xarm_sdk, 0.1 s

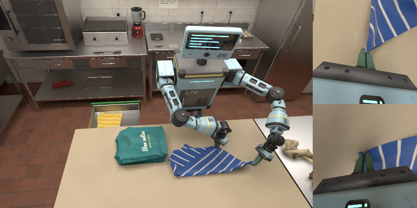R 381 115 834, 1 1 -100, 81 59 1, 7. L 573 299 886, 23 -44 -87, -96 2 -26, 2. Base. Camera 1169 -465 2004, -74 11 -67, 12 99 3
right.set_servo_cartesian([381.3, 115.5, 833.7, 179.2, -0.1, 126.1])
right.set_gripper_position(53)
left.set_servo_cartesian([572.7, 298.7, 886.3, -163.2, -25.1, -98.5])
left.set_gripper_position(15)
base.move(0.0, 0.0, 0.0)

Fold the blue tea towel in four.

right.set_servo_cartesian([385.5, 117.3, 830.3, 178.9, 0.0, 126.1])
right.set_gripper_position(32)
left.set_servo_cartesian([573.0, 298.8, 886.2, -163.1, -25.1, -98.6])
left.set_gripper_position(23)
base.move(0.0, -0.2, 0.0)
